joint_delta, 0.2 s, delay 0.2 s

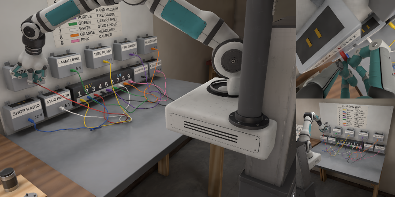R joints -24 47 63 -19 44 -142, 803 273 242, 49 -3 -87, -87 5 -49, 17, tips 0 28 99, 25 -8 108, 9 7 142, -8 8 144, -25 -8 109. Torso joints 752. Base. Camera -221 740 526, 60 -71 -36, -78 -63 -5

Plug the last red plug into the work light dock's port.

R504505490501500495485t500500500i500500500m491494494r509493494l500500501 B500500500
